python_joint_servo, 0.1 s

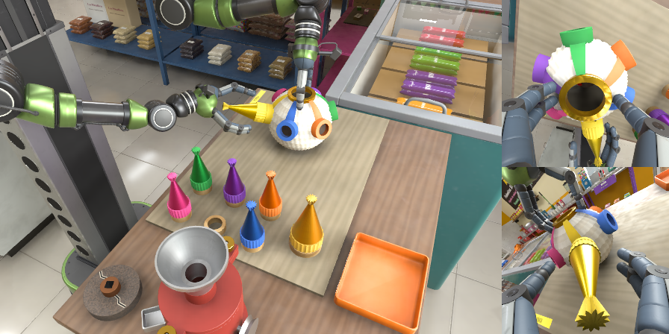R joints -50 -2 71 158 -27 -37, 471 187 118, 87 41 -28, 26 -85 -46, 92, tips 0 -54 146, 12 54 147, -12 54 147. L joints 12 21 83 40 -99 101, 599 255 165, 0 0 -100, 25 -97 0, 82, tips 0 50 145, 12 -49 146, -12 -49 146. Torso joints 800. Base. Camera 858 -540 688, -34 64 -69, 90 44 -3
right.servo_j([-0.874, -0.032, 1.239, 2.761, -0.477, -0.652])
right.gripper.move(0.092)
right.move_thumb(0.000, -0.054, 0.146)
right.move_index(0.012, 0.054, 0.147)
right.move_middle(-0.012, 0.054, 0.147)
left.servo_j([0.201, 0.359, 1.456, 0.706, -1.723, 1.762])
left.gripper.move(0.082)
left.move_thumb(0.000, 0.050, 0.145)
left.move_index(0.012, -0.049, 0.146)
left.move_middle(-0.012, -0.049, 0.146)
torso.move(0.800)
base.move(0.000, 0.000, 0.000)

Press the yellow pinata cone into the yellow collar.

right.servo_j([-0.805, -0.137, 1.399, 2.492, -0.492, -0.361])
right.gripper.move(0.103)
right.move_thumb(0.000, -0.061, 0.146)
right.move_index(0.012, 0.060, 0.147)
right.move_middle(-0.012, 0.060, 0.147)
left.servo_j([0.203, 0.355, 1.464, 0.707, -1.720, 1.771])
left.gripper.move(0.086)
left.move_thumb(0.000, 0.052, 0.145)
left.move_index(0.012, -0.050, 0.146)
left.move_middle(-0.012, -0.050, 0.146)
